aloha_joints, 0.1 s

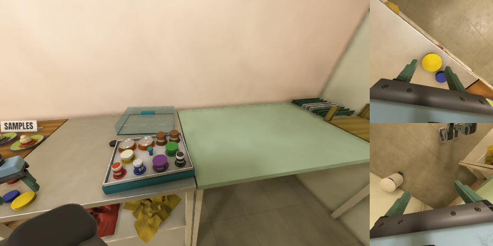R joints 38 126 25 112 136 -101 33, 339 -369 337, 0 0 -100, 0 100 0, 110. L joints 109 134 -89 120 94 -80 49, 152 614 41, -1 0 -100, -89 45 0, 69. Torso joints 348. Base. Head 30 32. Camera 211 44 450, 74 42 -53, 49 -87 0
[1.905, 2.344, -1.549, 2.099, 1.633, -1.392, 0.856, 0.63, 0.655, 2.198, 0.435, 1.960, 2.374, -1.756, 0.576, 1.00, 0.348, 0.000, 0.000, 0.000, 0.516, 0.562]

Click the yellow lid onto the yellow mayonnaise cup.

[1.904, 2.345, -1.555, 2.099, 1.628, -1.387, 0.856, 0.63, 0.655, 2.198, 0.434, 1.960, 2.374, -1.756, 0.576, 1.00, 0.348, 0.000, 0.000, 0.000, 0.515, 0.562]
